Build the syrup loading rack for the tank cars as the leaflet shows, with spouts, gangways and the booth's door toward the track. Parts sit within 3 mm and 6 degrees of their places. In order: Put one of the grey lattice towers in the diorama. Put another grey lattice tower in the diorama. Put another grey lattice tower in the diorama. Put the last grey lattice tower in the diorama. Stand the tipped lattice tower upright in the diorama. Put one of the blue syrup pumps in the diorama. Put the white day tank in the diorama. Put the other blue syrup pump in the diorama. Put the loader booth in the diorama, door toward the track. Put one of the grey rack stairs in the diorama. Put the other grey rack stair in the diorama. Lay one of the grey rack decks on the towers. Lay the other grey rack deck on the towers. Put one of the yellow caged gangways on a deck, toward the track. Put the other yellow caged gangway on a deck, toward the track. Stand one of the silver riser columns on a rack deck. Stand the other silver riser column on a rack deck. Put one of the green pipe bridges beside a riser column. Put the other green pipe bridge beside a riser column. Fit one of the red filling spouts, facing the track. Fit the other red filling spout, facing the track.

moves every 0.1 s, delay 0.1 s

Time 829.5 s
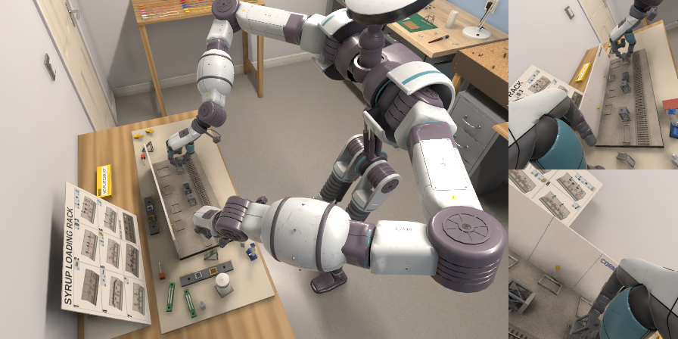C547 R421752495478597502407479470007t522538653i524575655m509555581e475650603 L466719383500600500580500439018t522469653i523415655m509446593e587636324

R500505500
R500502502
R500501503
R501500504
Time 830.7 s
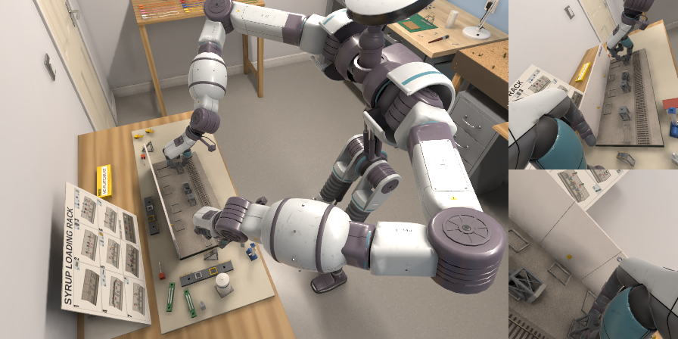C547 R420755493487597522406495467007t522538653i524575655m509555581e468645590 L466719383500600500580500439018t522469653i523415655m509446593e587636324

hold
R500500500
R500501499t500502499i500497499
Rt499500500i500499500
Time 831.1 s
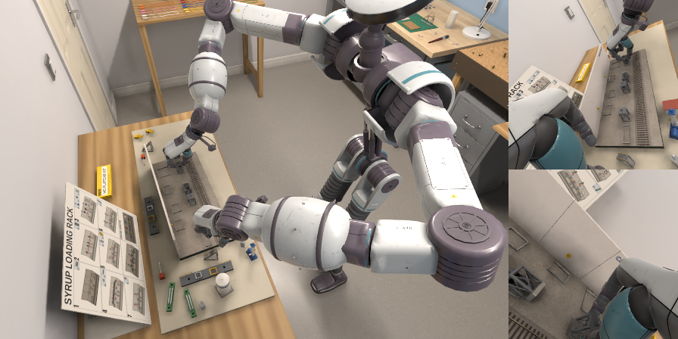C547 R421754494487597522406495467007t522538653i524575655m509555581e468644589 L466719383500600500580500439018t522469653i523415655m509446593e587636324

Rt500499500i500501500
hold
Rt501499500i500502500
R500501500
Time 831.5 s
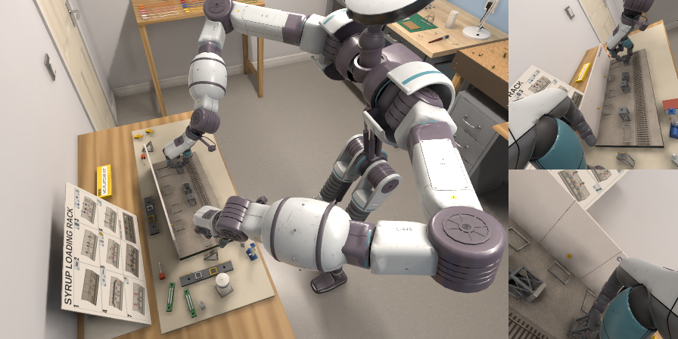C547 R421755493487597522406495467009t522536653i524576655m509555581e468645589 L466719383500600500580500439018t522469653i523415655m509446593e587636324

Rt500495500i499505500m500500501
Rt499492500i498510500m500501504
Rm500501505
Rt499497500m500501505
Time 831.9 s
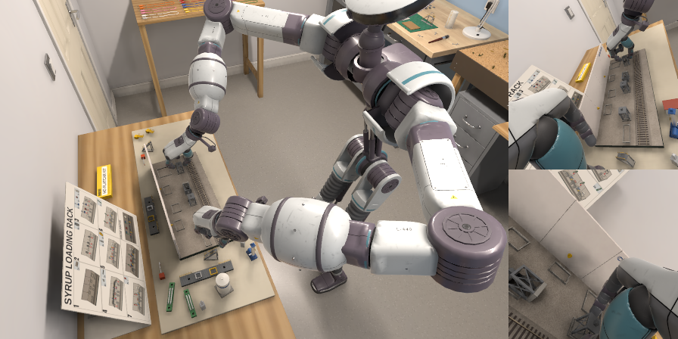C547 R421755493487597522406495467019t522530653i523583655m509556584e468645589 L466719383500600500580500439018t522469653i523415655m509446593e587636324

Rm500497506
Rm500498505
Rm500499505
hold
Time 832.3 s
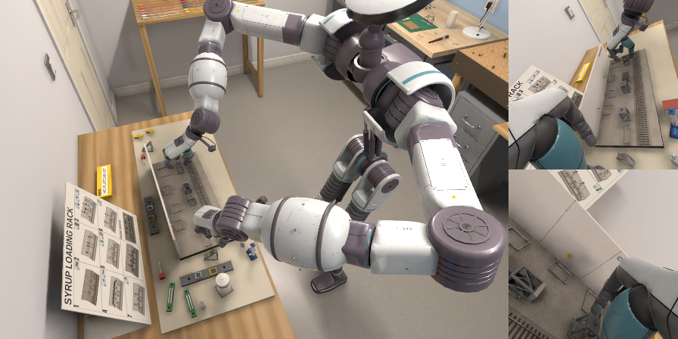C547 R421755493487597522406495467021t521529653i522587655m509554590e468645589 L466719383500600500580500439018t522469653i523415655m509446593e587636324

hold
hold
R500495499
R501487498501500500500
R505484492505501502500
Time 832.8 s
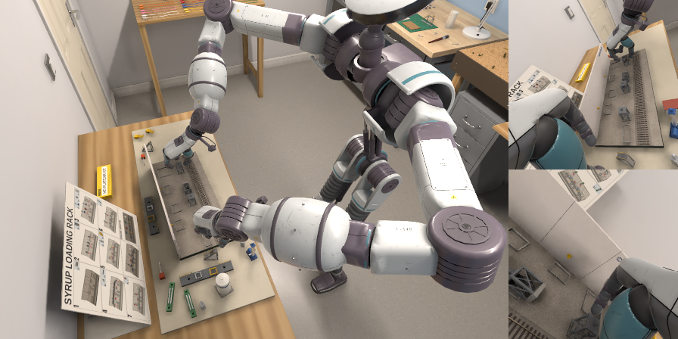C547 R421754493487597522406495467021t521529653i522587655m509554592e468645589 L466719383500600500580500439018t522469653i523415655m509446593e587636324

R510488483511501505500e488488463
R515495474516501507500e482490441 Le501504499
R517499468519501508500e481494426
R518504467520502508500e483501421
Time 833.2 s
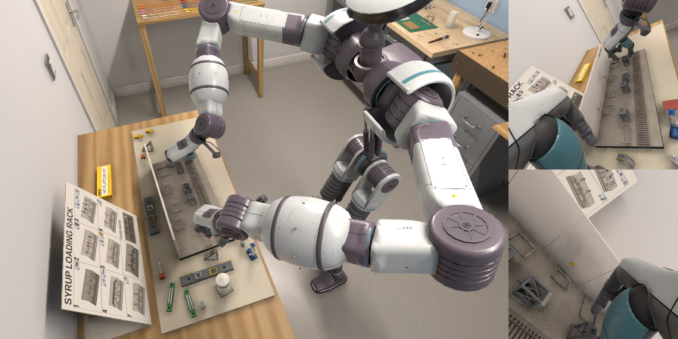C547 R424749487481591537406493467021t521529653i522587655m509554593e464640578 L467719384500600500580500439018t522469653i523415655m509446593e587636324

R517506469520502509500e488505421
R516507473518501508500e494508428
R514509477516501507500e498510437
R510508484511501505500
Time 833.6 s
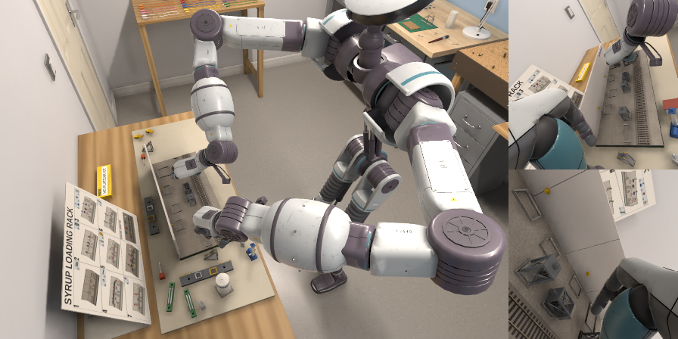C547 R430751476473577558406492467021t521529653i522587655m509554593e459642549 L466719383500600500580500439018t522469653i523415655m509446593e587637324

R506506492
R501500497502500501500
hold
hold
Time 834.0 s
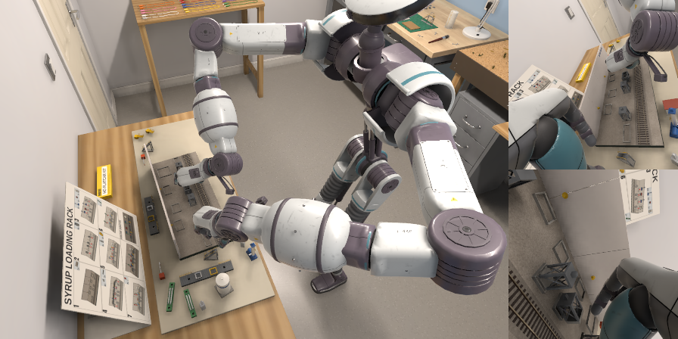C547 R432752473471571564406491467021t521529653i522587655m509554593e458644537 L466719383500600500580500439018t522469653i523415655m509446593e587637324

R500501501
hold
R499502495
R499504485
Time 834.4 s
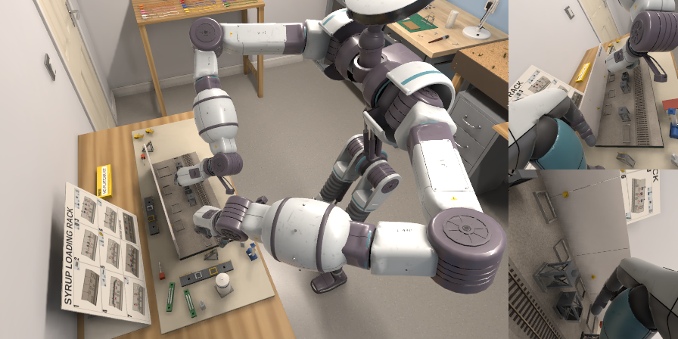C547 R432752473471571564406492467021t521529653i522587655m509554593e458645537 L466719383500600500580500439018t522469653i523415655m509446593e587637324

R499509480501501500500
R499513482
R499515489e501510485
R499514495
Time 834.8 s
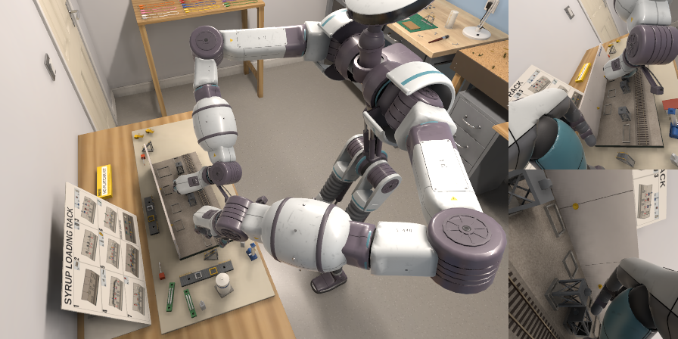C547 R431756466472570566406492468021t521529653i522587655m509554593e459649531 L466719383500600500580500439018t522469653i523415655m509446593e587637324

R500511500
R500505501
hold
hold
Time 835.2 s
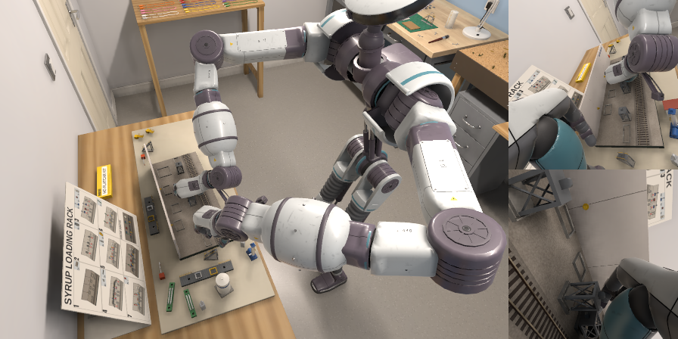C547 R431760466472570565406492468021t521529653i522587655m509554593e459651529 L466719383500600500580500439018t522469653i523415655m509446593e587637324

hold
Rt500501500i500497499
R500500500500501500500t500504500i501493500
Ri501495500
